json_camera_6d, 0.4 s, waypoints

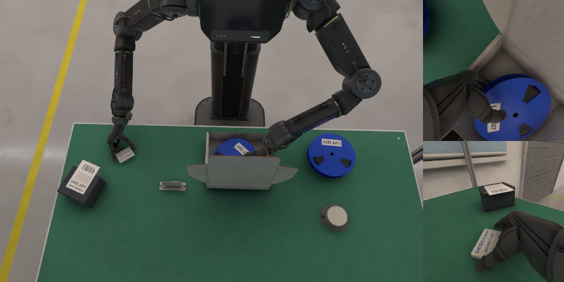R -353 46 1272, 40 84 37, -84 50 -21, 53, tips 13 -5 105, 13 84 105, 5 37 63, -8 34 56, -18 33 50. L 147 67 1201, -79 21 57, -60 -43 -67, 45, tips 12 -11 104, 16 -69 105, 3 -67 105, -10 -66 102, -24 -68 92. Base. Camera 1194, -1 -41 -91
{"right": {"position": [-0.353, 0.046, 1.272], "rotation": [0.362, 0.222, -0.905, -0.840, 0.498, -0.214], "gripper": 0.053, "thumb": [0.013, -0.005, 0.105], "index": [0.013, 0.084, 0.105], "middle": [0.005, 0.037, 0.063], "ring": [-0.008, 0.034, 0.056], "little": [-0.018, 0.033, 0.050]}, "left": {"position": [0.147, 0.067, 1.201], "rotation": [-0.105, 0.875, -0.472, -0.602, -0.434, -0.670], "gripper": 0.045, "thumb": [0.012, -0.011, 0.104], "index": [0.016, -0.069, 0.105], "middle": [0.003, -0.067, 0.105], "ring": [-0.010, -0.066, 0.102], "little": [-0.024, -0.068, 0.092]}, "base": [0.000, 0.000, 0.000]}

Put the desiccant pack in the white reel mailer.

{"right": {"position": [-0.351, 0.051, 1.278], "rotation": [0.363, 0.224, -0.904, -0.841, 0.497, -0.215], "gripper": 0.027, "thumb": [0.014, 0.023, 0.105], "index": [0.014, 0.056, 0.106], "middle": [0.005, 0.037, 0.060], "ring": [-0.008, 0.034, 0.053], "little": [-0.018, 0.033, 0.049]}, "left": {"position": [0.147, 0.071, 1.210], "rotation": [-0.109, 0.881, -0.461, -0.690, -0.401, -0.603], "gripper": 0.056, "thumb": [0.012, -0.004, 0.104], "index": [0.018, -0.077, 0.105], "middle": [0.003, -0.075, 0.105], "ring": [-0.010, -0.075, 0.102], "little": [-0.023, -0.076, 0.091]}, "base": [0.000, 0.000, 0.000]}
